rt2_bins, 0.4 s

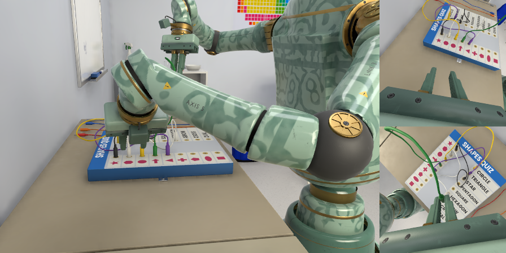R 434 -220 256, 15 29 -95, 85 -52 -3, 10. L 563 138 152, 10 -69 -71, -99 -14 0, 30. Base. Camera 540 781 359, -14 -95 -26, -99 14 1

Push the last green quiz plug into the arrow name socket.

0 103 69 82 165 108 166 255 128 128 128 128 128 128 184 128 128 128
